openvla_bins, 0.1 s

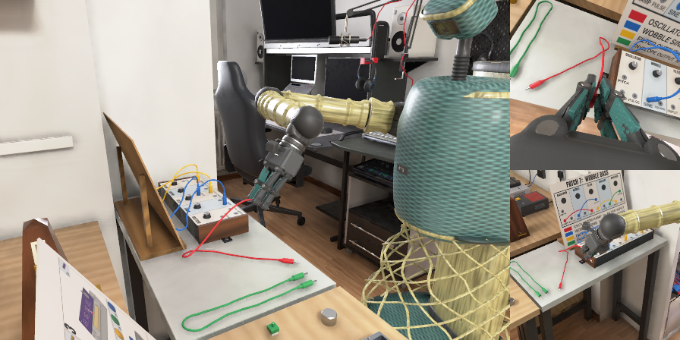R 12 74 925, -53 85 -4, -50 -27 82, 10. Base. Camera 471, -1 -95 -31

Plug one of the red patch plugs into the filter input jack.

124 123 141 122 125 139 1 128 128 128
